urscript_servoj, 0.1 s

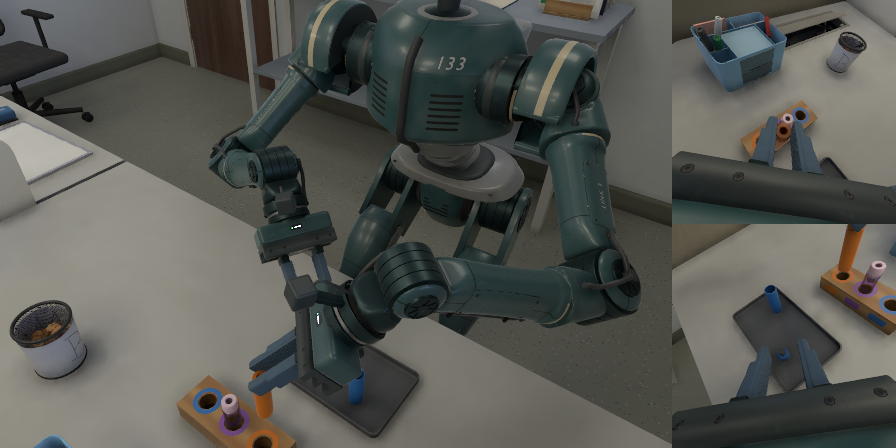R joints 45 20 -50 111 -131 70 4, 471 53 834, 37 66 -65, 87 -49 1, 33. L joints 59 31 -43 84 -111 65 -12, 637 114 888, 52 -57 -64, -73 -68 1, 18. Torso joints 259. Base. Camera 866 394 1377, -63 -48 -61, -60 80 0
servoj([0.7898, 0.3543, -0.8798, 1.9383, -2.2867, 1.2225, 0.0781]) # right
rq_move(177) # right
servoj([1.0383, 0.5451, -0.7491, 1.4701, -1.9381, 1.1289, -0.2087]) # left
rq_move(214) # left
set_torso([0.259])
set_base([0.000, 0.000, 0.0000])

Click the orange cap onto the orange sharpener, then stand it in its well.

servoj([0.7378, 0.3563, -0.9088, 1.9783, -2.3771, 1.2163, 0.1428]) # right
servoj([1.0392, 0.5232, -0.7584, 1.4015, -1.9813, 1.0874, -0.1978]) # left
rq_move(255) # left
